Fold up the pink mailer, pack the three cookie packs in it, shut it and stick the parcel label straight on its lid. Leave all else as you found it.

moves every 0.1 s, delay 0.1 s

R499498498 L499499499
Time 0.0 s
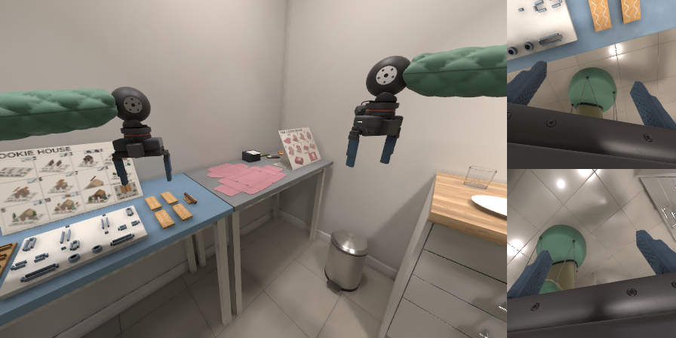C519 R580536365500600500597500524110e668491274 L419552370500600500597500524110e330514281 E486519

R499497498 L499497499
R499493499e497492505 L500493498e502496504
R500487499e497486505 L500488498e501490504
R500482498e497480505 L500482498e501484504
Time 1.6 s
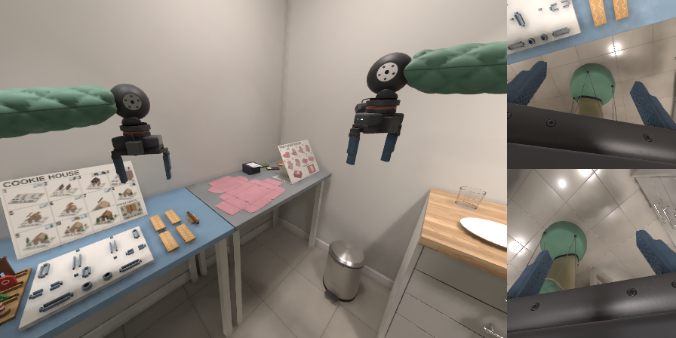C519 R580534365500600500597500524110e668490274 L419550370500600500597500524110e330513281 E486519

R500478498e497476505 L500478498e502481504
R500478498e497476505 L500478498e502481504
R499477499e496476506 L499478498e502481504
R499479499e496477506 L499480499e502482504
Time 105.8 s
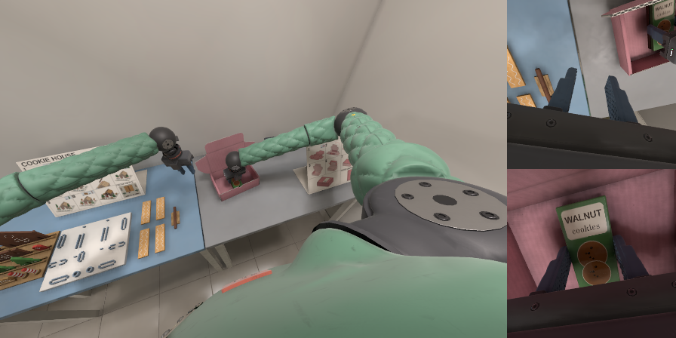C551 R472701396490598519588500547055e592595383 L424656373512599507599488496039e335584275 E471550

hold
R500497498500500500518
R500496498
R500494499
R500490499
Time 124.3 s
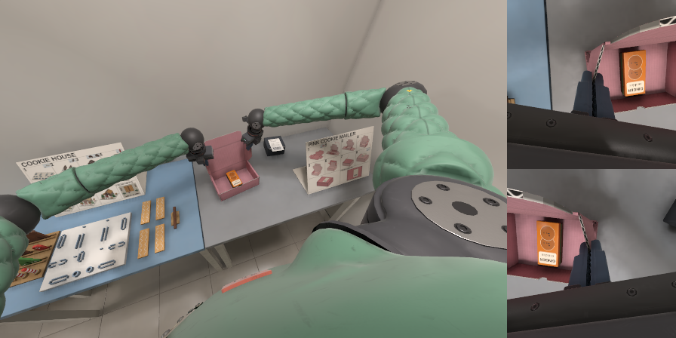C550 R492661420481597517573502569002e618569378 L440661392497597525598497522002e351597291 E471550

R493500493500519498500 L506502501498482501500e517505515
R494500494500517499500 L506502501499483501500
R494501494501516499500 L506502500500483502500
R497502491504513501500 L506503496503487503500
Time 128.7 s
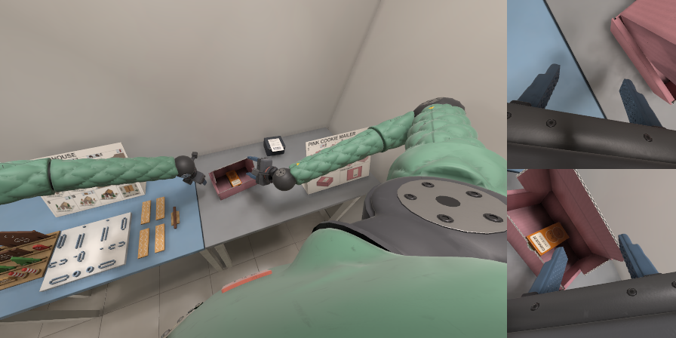C550 R491650381434541563497415553068e639572362 L424680384499595530588515456081e344565294 E471550

R489487494508487488500 L489504532484522494500
R495494496 L490506534486523493504
R499498497 L499510537496522490500
L511513542507520486503
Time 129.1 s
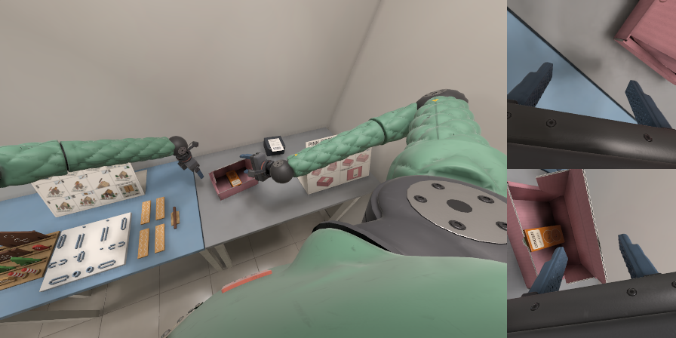C551 R487646379431545557478412543068e638569363 L420682399514599507570495429096e351571300 E471550

L520515543515517483500e520552504
L526514541518514483500e523554503
L534511534515510487500e529547508
L543509525509505493500e535535515
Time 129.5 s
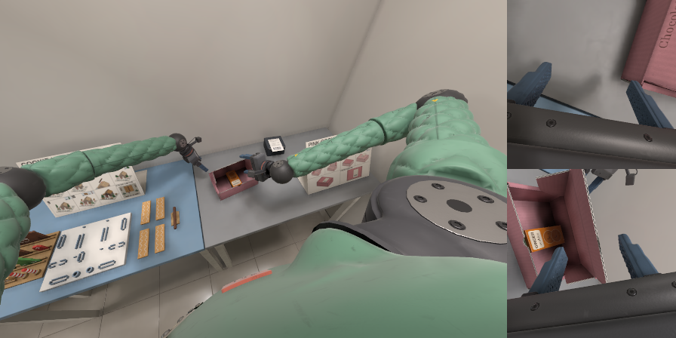C551 R487646379431545557478412543068e638569363 L429689417539590519550497413099e359590301 E471550

L549507520505502497500e540523522
L551505516e541515523
L536502509e532510518
L516500502501500500500e518508509
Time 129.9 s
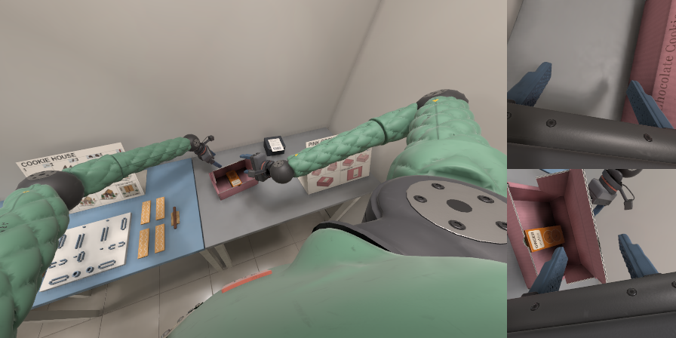C551 R487646379431545557478412543068e638569363 L449692426544587523547499412099e372595309 E471550

hold
hold
hold
R500499499
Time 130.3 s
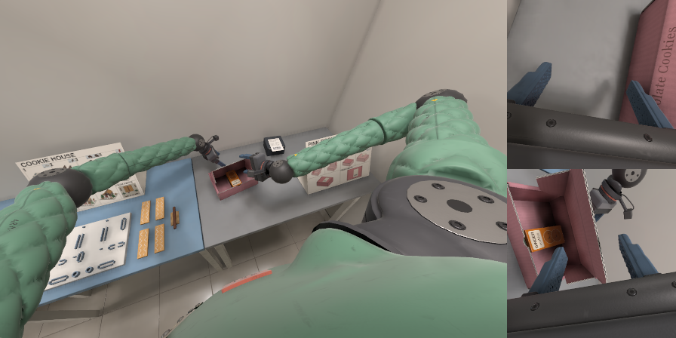C551 R487646379431545557478412543068e638569363 L450692426544587523547500412099e371595309 E471550

hold
R501500500 L502498499
R501500500
hold
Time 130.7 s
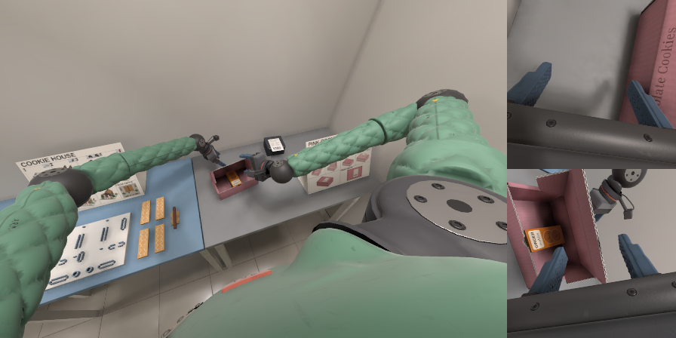C551 R487646379431545557478412543068e638569363 L451692427544587523547500412099e372595309 E471550

hold
hold
R486511507504500501500 L501498494
R473523516506500503493e465520524 L502498491
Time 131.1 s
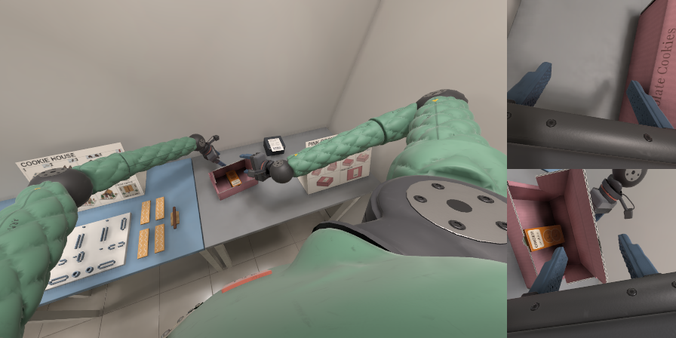C551 R487647380431545557478412542068e635571365 L451692426544587523547500412099e371595309 E471550

R467523520504499503500 L501499493
R470518521503500502460
R484512511507500503460
R497506500513500506460
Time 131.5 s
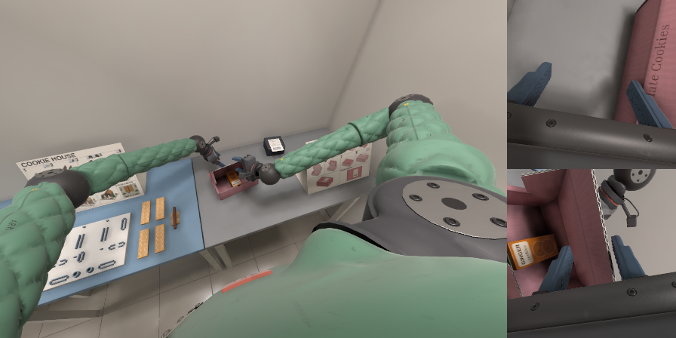C551 R474657389429538560482408536030e624579372 L452693424544587523547500412099e371595308 E471550

R503504495516500508500e495523497
R501502496516500509500e491522499
R500503497517500509500e489522500
R499504498517501509500
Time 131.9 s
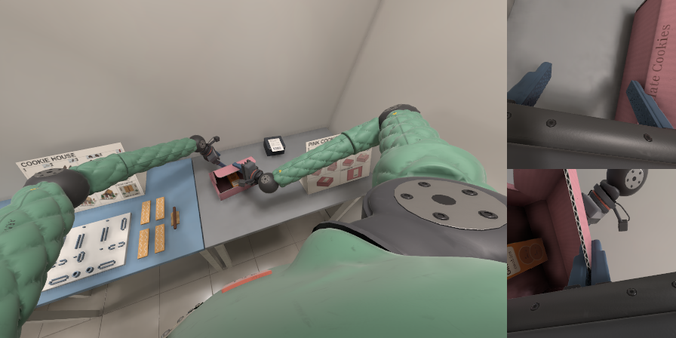C551 R475659388426516566492401515002e621588371 L452692424544587523547500412099e370594309 E471550

R499503499516501509500
R499501499517500509500
R499501499517500509500
R499501499516500509500e482519503
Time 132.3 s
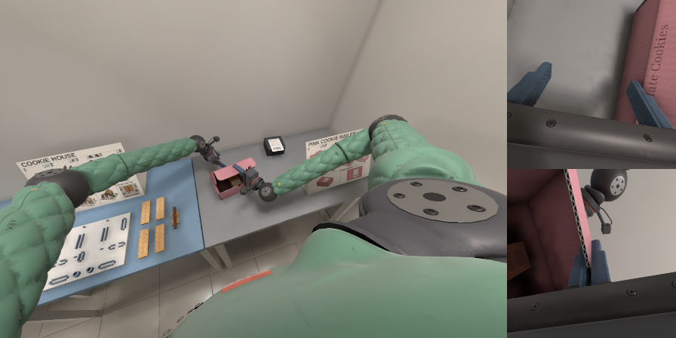C551 R475661388426490566505401491002e618597370 L452693424544587523547500412099e371594308 E471550

R499501499516500509500
R499501500514500507522
R499505499504501502500
R499509499491501495540
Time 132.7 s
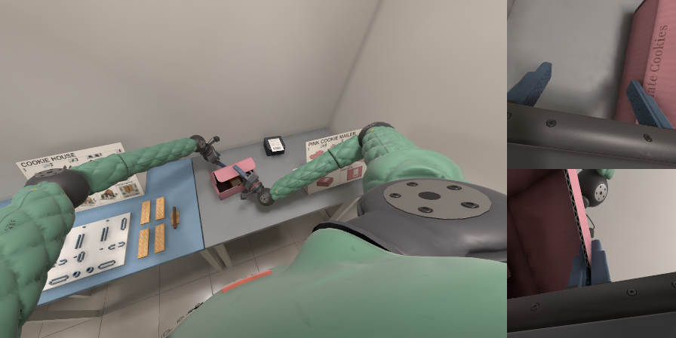C551 R475662388428468562516406471002e613603370 L452692424544587523547500412099e371594308 E471550

R500513499481502490540e505490502
R502512496477504488540e507486502
R503512492475505487530e507486502
R504512489475505486521e506485503
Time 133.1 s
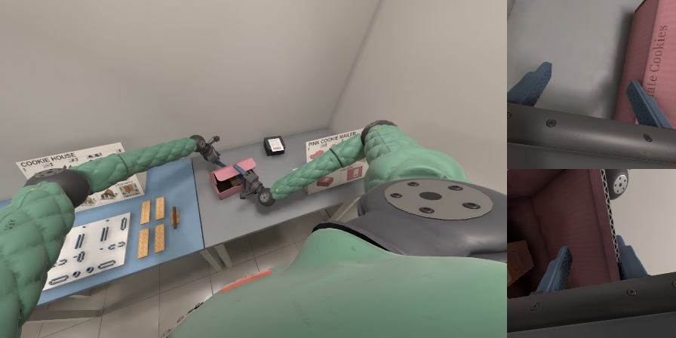C551 R475667387428497570502400497074e617598370 L452692424544587523547500412099e371594308 E471550

R505510488474504485500e506480505
R505507487474504485500e502478507
R506503487475504484500e499476509
R507502486475504483500e495473512
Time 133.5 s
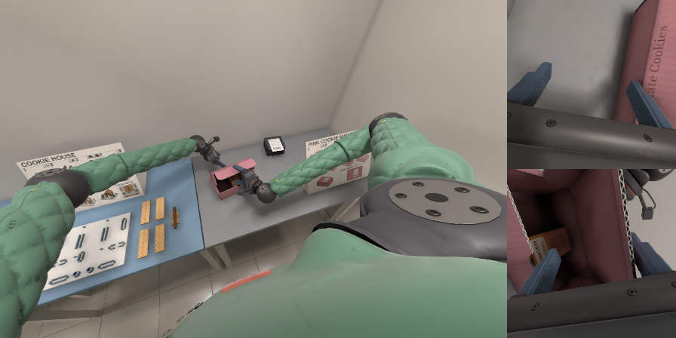C551 R477672383437538568482408535086e619589372 L452692424544587523547500412099e371595309 E471550

R506500487474504483500e491470515
R505498488475504483500e486469517
R504495490475504482500e482467519
R503493492476503482500e478467519
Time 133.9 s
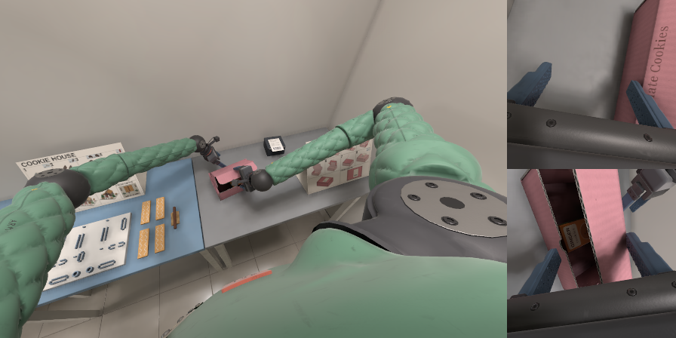C551 R480672378454574550465434566086e615576378 L452693424544587523547500412099e371595309 E471550

R502491494476503481500
R501489496476502481500
R501488497476502481500
R500488498476502480497
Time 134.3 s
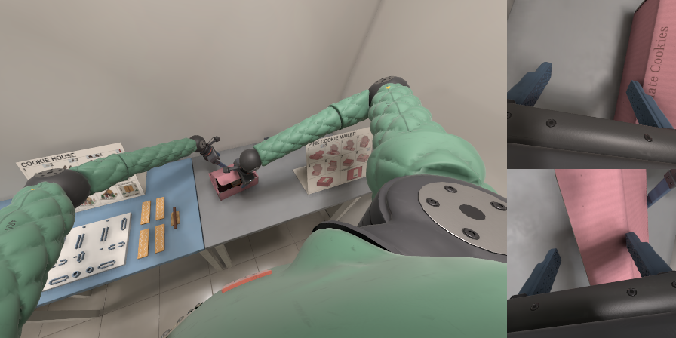C551 R481668376478595521455471584086e605564385 L452693424544587523547500412099e371594308 E471550

R499488500476501480500
R498488502477500481478
R497490505479499484500e463493513
R494493508481499488476
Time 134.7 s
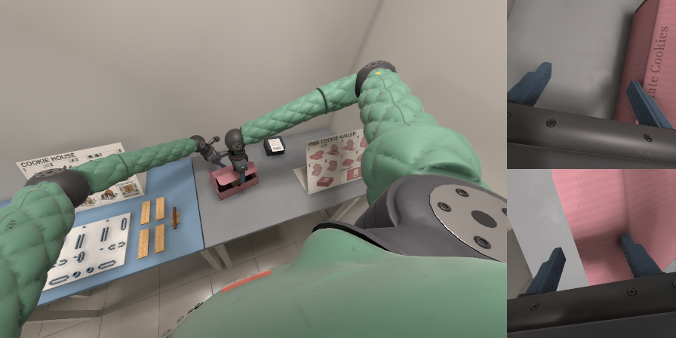C551 R481664376506599487454514588063e592557390 L452693424544587523547500412099e371594308 E471550

R493498511488500493500
R493501511
R496502508499500499500
hold
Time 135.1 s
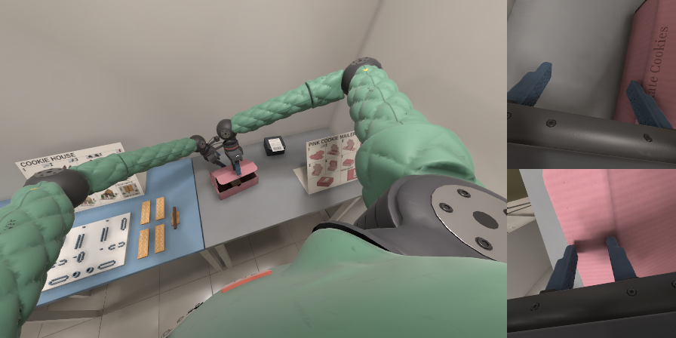C551 R479663380514595473455531584039e586558392 L452692424544587523547500412099e371594308 E471550

R500500500
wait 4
L499498498
hold
hold
R499502498507500503508 L500498497
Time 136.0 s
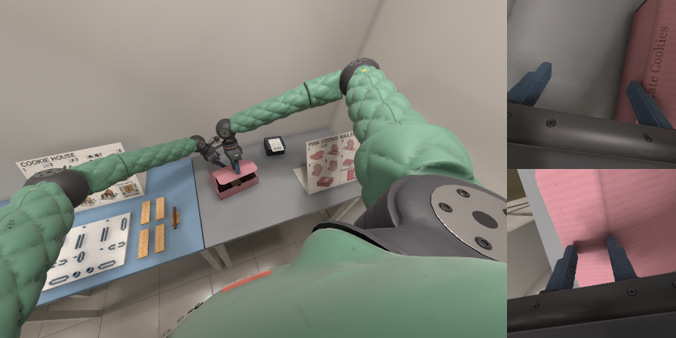C551 R479663381514595472455531584039e586558392 L452692424544587524547500412099e371594308 E471550

R498504497514500507515 L501498496500499500500
R497505496516500508500
R497505496515499508526e503501499
R496510500516499509500
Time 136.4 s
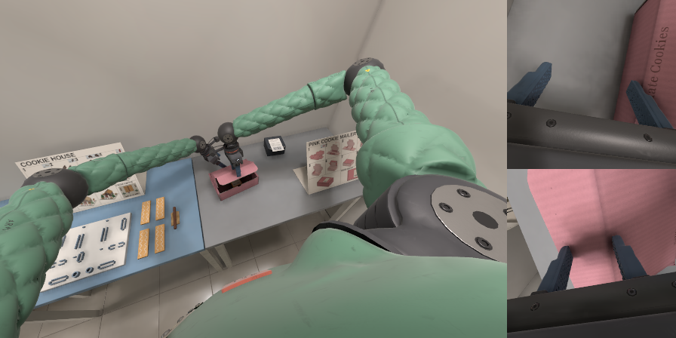C551 R478665380505599490453511588064e590558391 L452692423544587524548500412099e370594308 E471550

R495515505517500509500
R496516506516500509500
R496513506515500508500
R495511506511500506500
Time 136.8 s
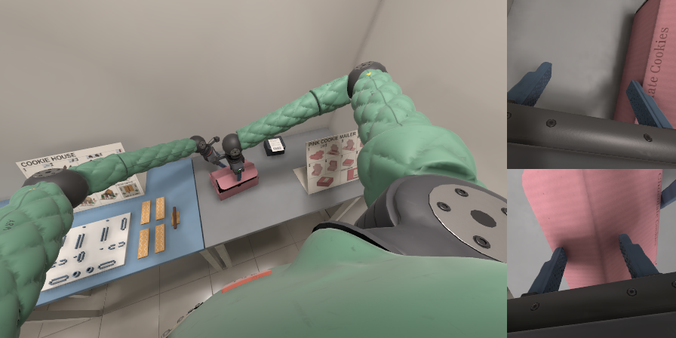C551 R476671383493599513453485587069e593562390 L452692424544587524548500412099e370594308 E471550

R494510508507500504500
R493512510502500501500e489507503
R492512511498500499500e483503505
R492511512495500497500
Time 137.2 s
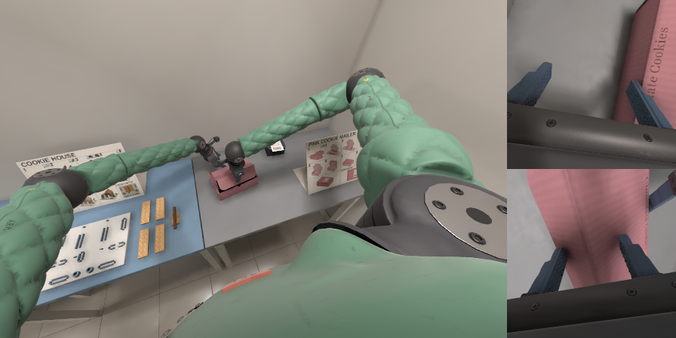C551 R474676386489597520453477586069e590564391 L452692424544587524548500412099e370594308 E471550

R493509510495500497500
R497508505499501500500
R500507500503500502500
R502506497505500502500
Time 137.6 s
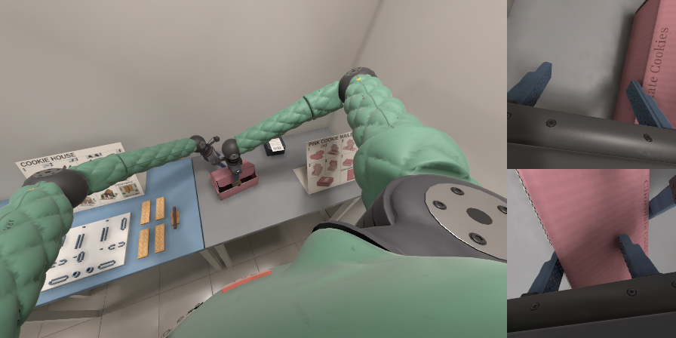C551 R472680390491598515453482587069e588565391 L452692424544587524548500412099e371594308 E471550

R502506496505500502500
R502506495
R502506494 L500498498
R502505494497500498500
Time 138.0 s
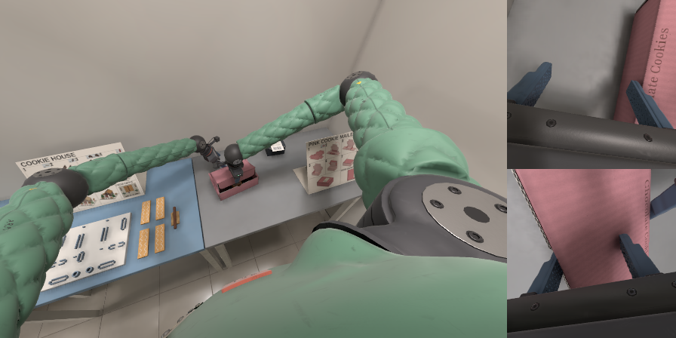C551 R473683389488597521454476585070e588568391 L452692424544587524548500412099e370594308 E471550

R502504494495500497509
R502504494493500496500
R503506492491500495515
R504506492488500493500
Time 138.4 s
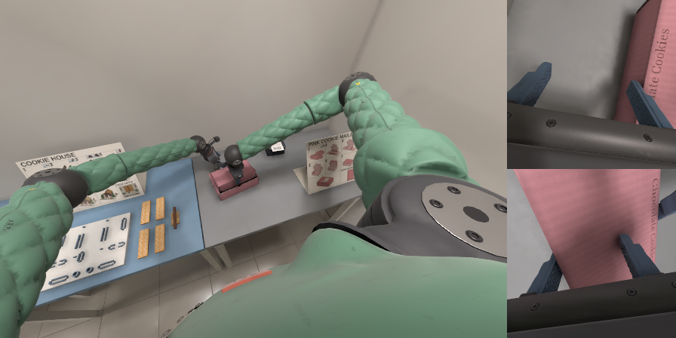C551 R474684387492599515453483587084e587568391 L452692423544587524548500412099e370594308 E471550

R503505493487500493500e481498505
R502504494487500493500e481499505
R501503495489500494500e484505503
R501504496493500496500e488506502
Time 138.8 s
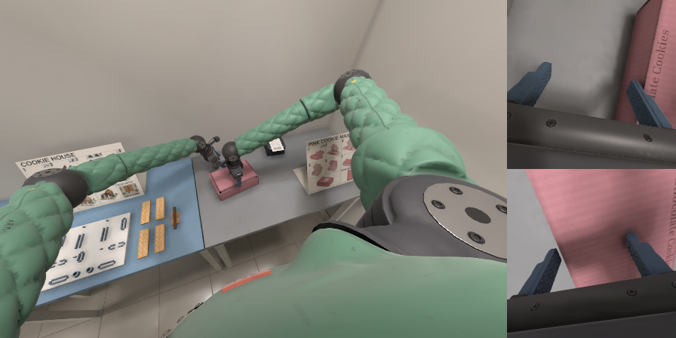C551 R475687385500600498452502588086e583567392 L452692423544587524548500412099e371594308 E471550

R501504497497500498503e491507501
R501503498e493506501
hold
R500501498
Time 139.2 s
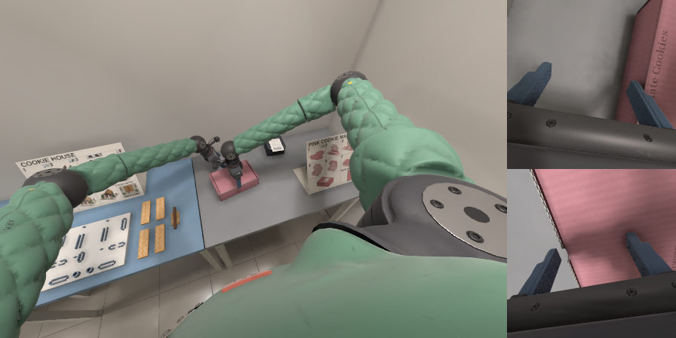C551 R475688385503600495452506588088e582567392 L452692423544587524548500412099e371594308 E471550

hold
hold
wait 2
R501488497499501499500 L485486496
R505477497500501500492 L472474493499499501489e485489493
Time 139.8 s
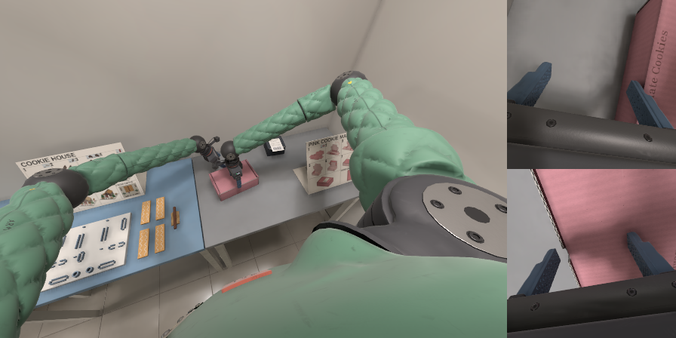C551 R475688385503600495452506588089e582567393 L452692423544587524548500412099e369593307 E471550

R521476505507501504500 L473468489495491503500e486474500
R538484514515500508483 L488469485490483505478e496466509
R549488519518500510500 L496471484487478506500e503466513
R550488520519500510492 L498473485486477506491e506470512
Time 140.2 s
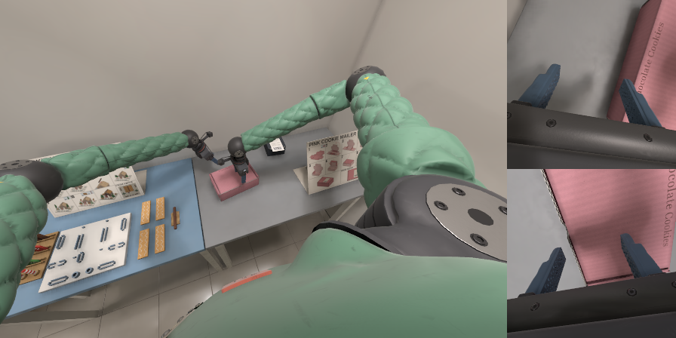C551 R487680388495599509453490588072e604562386 L444680419536591522562494422076e363577307 E471550

R549487521520500510500 L499475485487476505500e507474511
R547487521520500510492 L500479484488475505493e509477511
R545487520519500510500 L502483483490474504500e511480512
R545488521519501509494 L504485483491474504493e512482511
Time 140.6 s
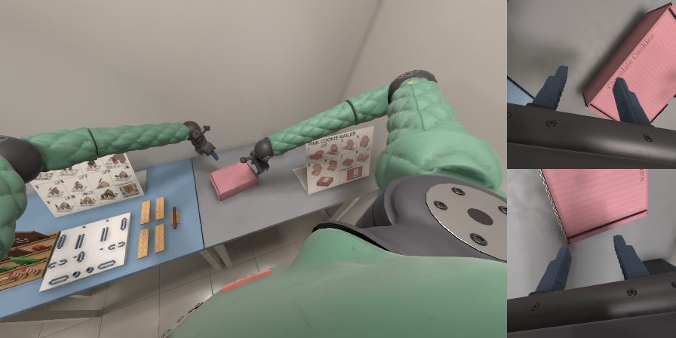C551 R507675398480591536457459580056e630562370 L442671413522596515587488451060e362563310 E471550

R544490527520506509500 L507487483492474504500e514486512
R542493533520511508500 L510488483493474504494e515489512
R536499539519517506500e511506491 L511490484493474504500e516490512
R528503544517522505500 L511490484493474503494e516489511
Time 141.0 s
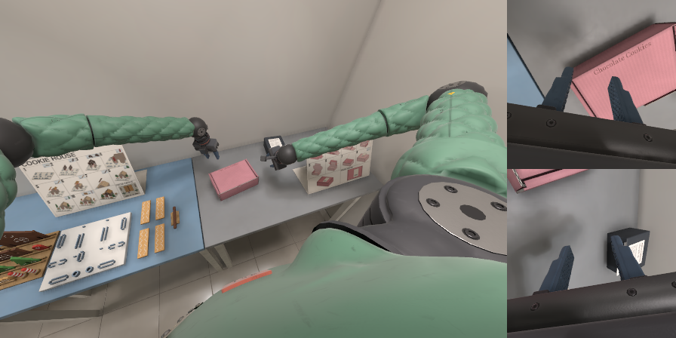C550 R526671412476574563472433569050e644563359 L446665406511599511599490490047e365554314 E471550

R521507545515525504500 L510491484494474503500
R518507542514524503500 L511492483494473504494
R511503525509516502500 L511490483494473504500
R504499507 L512491482494475503500e516495510
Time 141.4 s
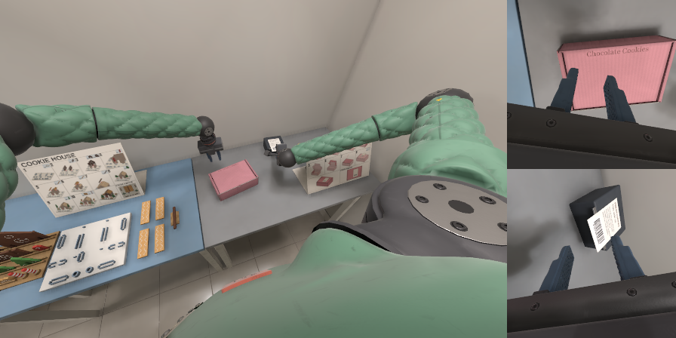C551 R535675429496558581498419558050e637569363 L451662400503600504595496530035e370549316 E471550

R500497498 L508493487496485502500
L503495494499495501500
hold
hold
